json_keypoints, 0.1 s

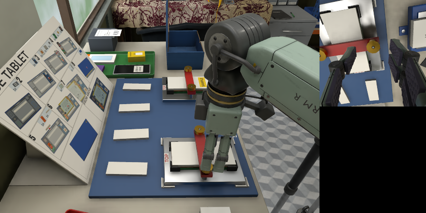R 601 -44 941, 0 0 -100, 43 90 0, 54. Camera 792 234 1333, -20 -74 -64, -96 27 -1
{"arm": {"points": [600.2, -43.8, 1060.9, 584.8, -77.7, 941.0, 616.5, -10.8, 940.9]}}

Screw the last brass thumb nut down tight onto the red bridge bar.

{"arm": {"points": [583.8, -39.1, 1103.9, 560.7, -89.3, 984.0, 607.8, 10.1, 983.8]}}
